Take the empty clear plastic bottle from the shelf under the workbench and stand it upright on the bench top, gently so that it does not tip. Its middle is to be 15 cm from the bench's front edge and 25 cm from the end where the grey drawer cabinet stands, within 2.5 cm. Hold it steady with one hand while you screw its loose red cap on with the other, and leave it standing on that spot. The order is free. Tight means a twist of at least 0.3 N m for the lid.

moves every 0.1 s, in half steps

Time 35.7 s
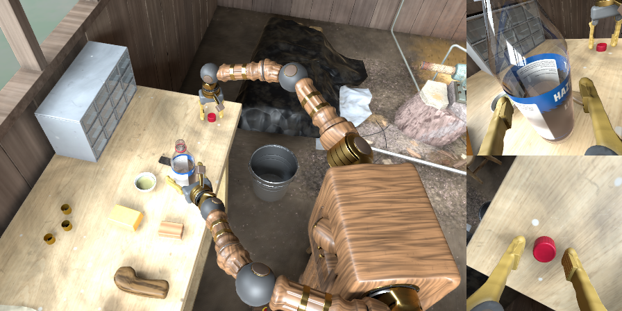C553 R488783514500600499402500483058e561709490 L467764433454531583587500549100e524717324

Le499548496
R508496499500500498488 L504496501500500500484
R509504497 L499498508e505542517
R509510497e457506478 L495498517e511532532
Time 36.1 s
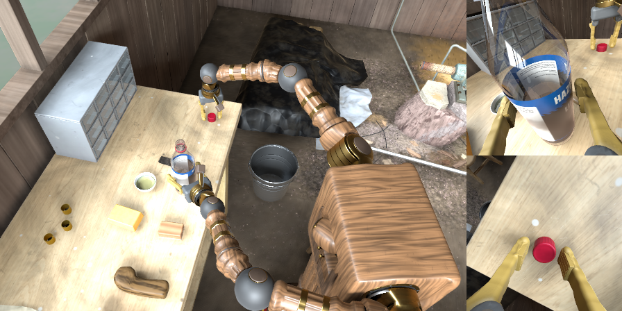C553 R488784514501600499402500482046e561710489 L466764434454531583587500549084e523721322

R508508499 L497498518
R508502499 L500496510
hold
R509496497502502500460
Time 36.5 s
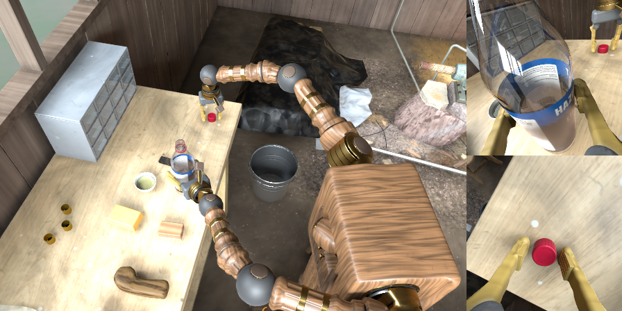C553 R488785514501600500402500482046e560710489 L465764436454531583587500548084e524722325

R508496499502502500460
R508494499500500500460
R508494499500500500464
hold
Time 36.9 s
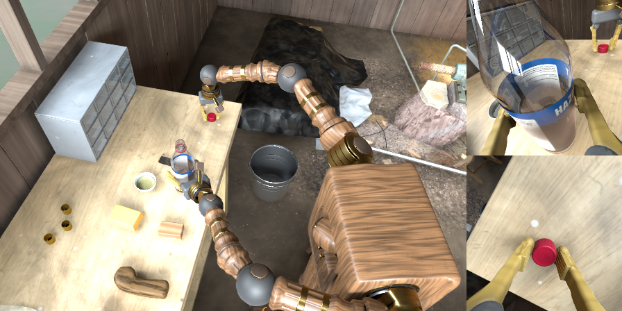C553 R488785514500600500402500483033e560710489 L465764436454531583587500548084e524722325

hold
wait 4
L503500496
L503502496
hold
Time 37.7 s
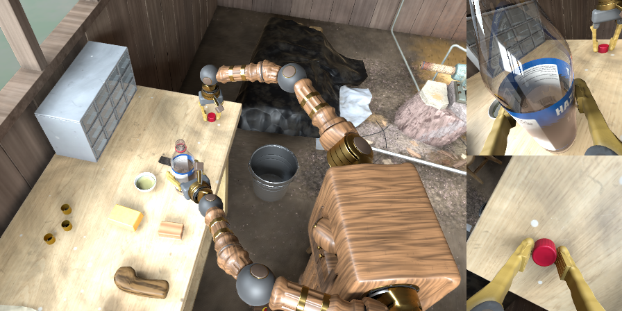C553 R488785514500600500402500483033e560710489 L465764436454531583587500548084e524722325

L505500497
hold
hold
R509476495 L507498497500500500487
R508452489500496500500
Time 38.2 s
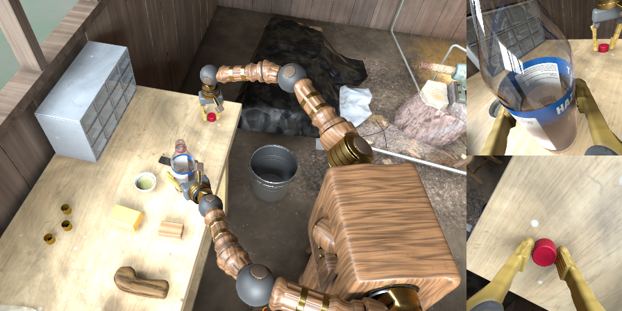C553 R488785514500600500402500483033e561710489 L465764436454531583587500548081e524722325

R503424470500486500500
R497404449500474500500
R491394432500464500500
R489392421500458500500 L505498497500500500497
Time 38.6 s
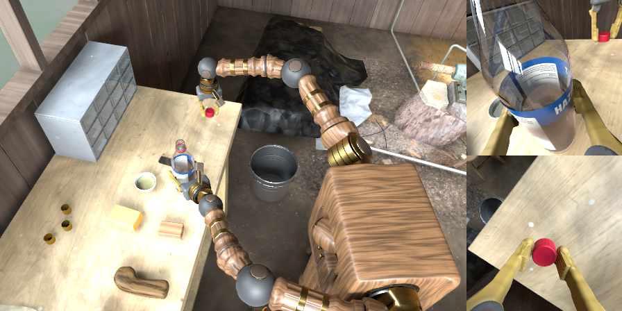C553 R486771507500600500405500470033e563705490 L465764436454531583588500548072e524722325

R486392418500456500500
R486392416500454498500 L504498499500500500496
R486392416500456498500 L504498499500500500509
R486392414500456498500
